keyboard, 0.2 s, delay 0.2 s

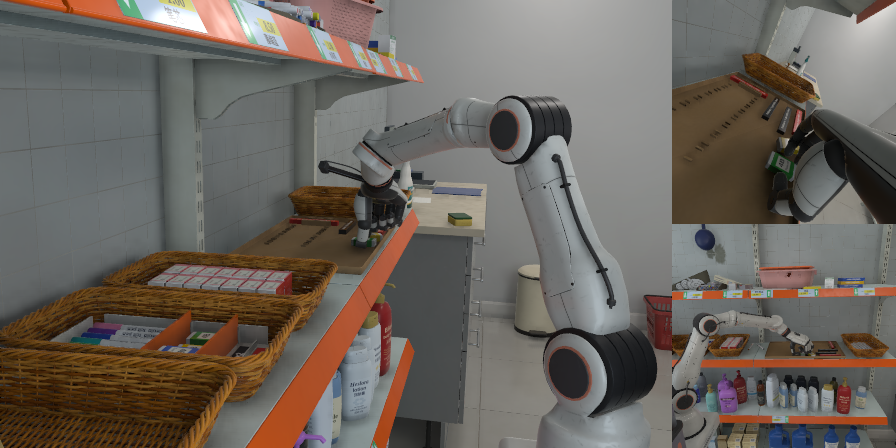R 74 347 1545, -10 98 18, 25 -15 96, 19, tips 24 38 155, 24 95 157, 9 61 105, -14 57 94, -30 55 84. Base. Camera 357, 0 19 98, 100 -1 0

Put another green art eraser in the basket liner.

> x9 thumb 0 8 0 index 1 -8 0
